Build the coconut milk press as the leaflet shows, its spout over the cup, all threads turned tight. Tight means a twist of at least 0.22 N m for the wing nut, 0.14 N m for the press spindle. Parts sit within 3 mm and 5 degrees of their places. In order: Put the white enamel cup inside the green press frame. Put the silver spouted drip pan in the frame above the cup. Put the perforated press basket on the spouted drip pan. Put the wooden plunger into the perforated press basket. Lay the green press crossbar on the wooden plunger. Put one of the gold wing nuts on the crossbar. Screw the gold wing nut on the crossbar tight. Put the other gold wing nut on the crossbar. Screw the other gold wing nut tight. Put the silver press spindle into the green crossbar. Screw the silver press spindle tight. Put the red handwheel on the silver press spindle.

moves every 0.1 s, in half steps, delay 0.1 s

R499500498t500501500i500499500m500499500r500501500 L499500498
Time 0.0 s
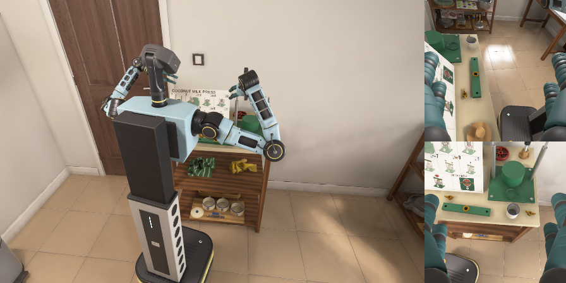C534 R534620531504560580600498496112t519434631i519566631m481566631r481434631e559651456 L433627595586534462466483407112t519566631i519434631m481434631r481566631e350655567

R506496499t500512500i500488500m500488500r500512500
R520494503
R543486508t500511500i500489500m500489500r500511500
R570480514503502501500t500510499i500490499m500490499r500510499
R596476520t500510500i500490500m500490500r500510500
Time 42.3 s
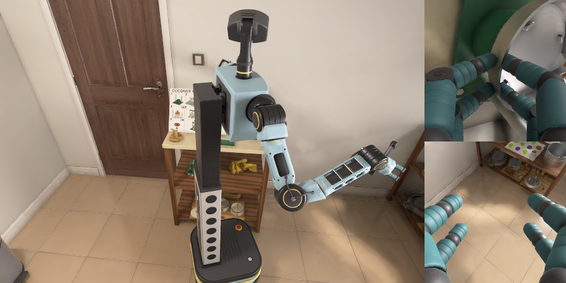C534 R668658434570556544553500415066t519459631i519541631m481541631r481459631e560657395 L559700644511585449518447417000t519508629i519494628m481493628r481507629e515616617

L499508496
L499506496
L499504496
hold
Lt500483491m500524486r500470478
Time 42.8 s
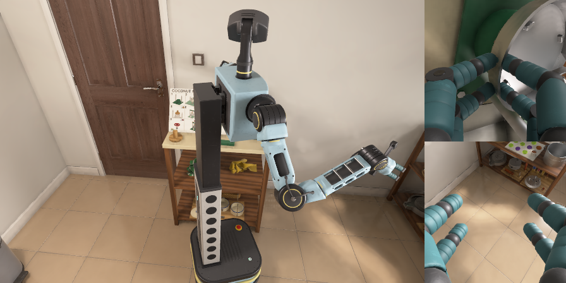C534 R668658434570556544553500415066t519459631i519541631m481541631r481459631e560657395 L560702644511585449518447417000t519508629i519494628m481493628r481507629e516618617

hold
hold
L497500497500500500500t500491496i500512494m500513494r500483491
Lt501500500i500499500m500501500r500501500
Lt500502500i500498500m500498500r500502500
Lt500504500i500496500m500496500r500504500
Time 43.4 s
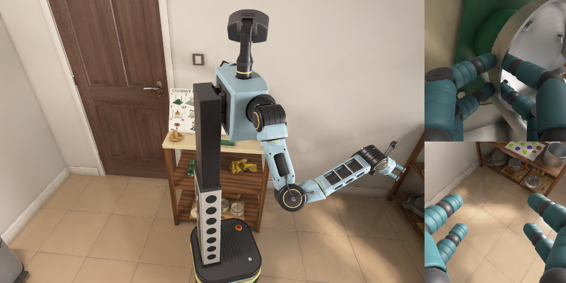C534 R668658434570556544553500415066t519459631i519541631m481541631r481459631e560657395 L559702643511585449518448417000t519509630i519493629m481493629r481509630e516618617

Lt500508500i500490501m500490501r500508500
Lt500510501i500487502m500487502r500510501
Lm500490502
Lt500504501r500505501
L500494498i500498501m500498501
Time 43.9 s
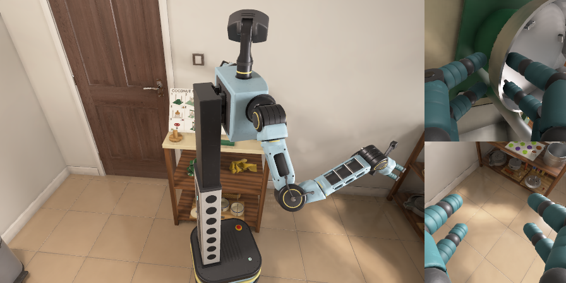C534 R668658434570556544553500415066t519459631i519541631m481541631r481459631e560657395 L559703643511585448518447417022t519520631i519481630m481481630r481519630e516618617

L500488498i500499501
L500476498
L498462499
L498450499
L498446499
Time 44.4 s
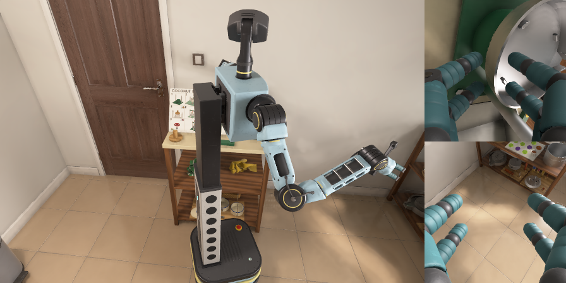C534 R668658434570556544553500415066t519459631i519541631m481541631r481459631e560657395 L560699643511585449518448417025t519520631i519479631m481479631r481520631e514614617

L497448497
L499456496
L497466497
L500474498
L500482498
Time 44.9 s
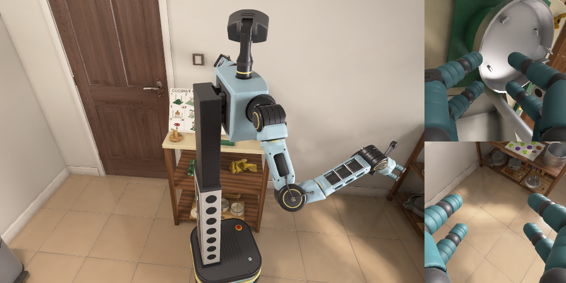C534 R668658434570556544552500415066t519459631i519541631m481541631r481459631e560657395 L559690643511585449518448417025t519520631i519479631m481479631r481520631e511607618

L500486498
hold
L498494499
hold
hold
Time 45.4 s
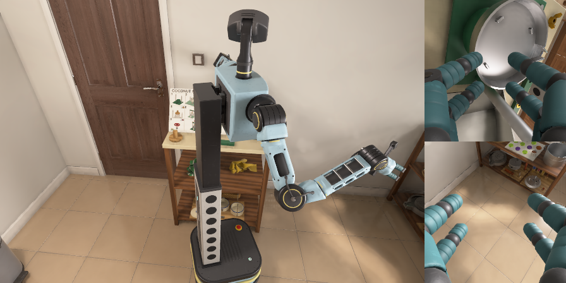C534 R668658434570556544553500415066t519459631i519541631m481541631r481459631e560657395 L560688643511585448518447417025t519520631i519479631m481479631r481520631e511607618

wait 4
L498500499
hold
hold
hold
L501498496
L517490496503502495500
L561472496506510482500
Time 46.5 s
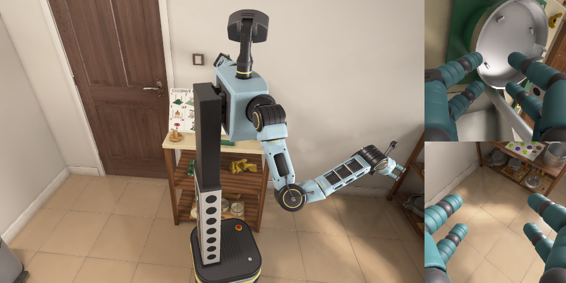C534 R668658434570556544553500415066t519459631i519541631m481541631r481459631e560657395 L560688643511585448518447417025t519520631i519479631m481479631r481520631e511607618

L622438495511520462500
L681390493517528442500
L721332494527532424500
L730276497534528411500e555526499
L707232503538522404500e561528496
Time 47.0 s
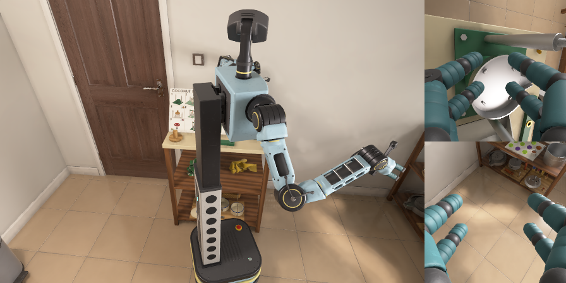C534 R668658434570556543552500415066t519459631i519541631m481541631r481459631e560657395 L591669643531584455487457411025t519520631i519479631m481479631r481520631e518611618

L661214510537512407500e560520494
L609228515533504414500e556512493
L562272516524498428500e546504495
L530340513516496449500e532502496
L510410508e517504496
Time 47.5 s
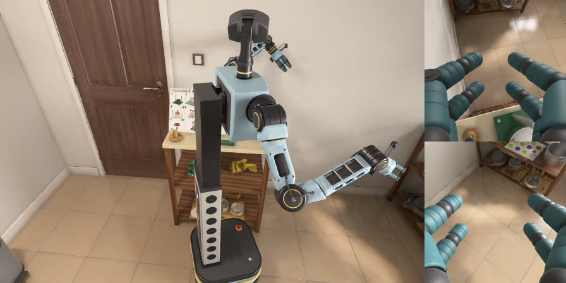C534 R668658433570556544552500415066t519459631i519541631m481541631r481459631e560657395 L620616646572562469465494407025t519520631i519479631m481479631r481520631e529613617

L503460503e510502498
hold
hold
L498498499500500498500
L497498497
